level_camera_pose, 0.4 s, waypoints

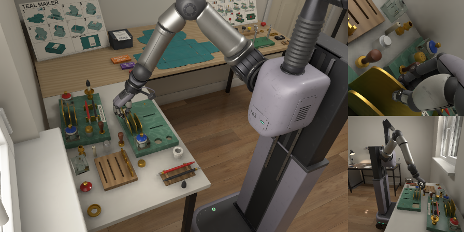R -150 749 863, 7 99 13, -90 12 -42, 0, tips 12 35 104, 19 45 105, 5 45 105, -8 36 46. Base. Camera 854, 4 65 76, 100 -6 0
R462687466507599513410512458000t500500500i500500500m500500500r500500500 B500500500

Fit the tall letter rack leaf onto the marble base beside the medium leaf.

R466688468490599501410492458000t507539471i495479487m498478485
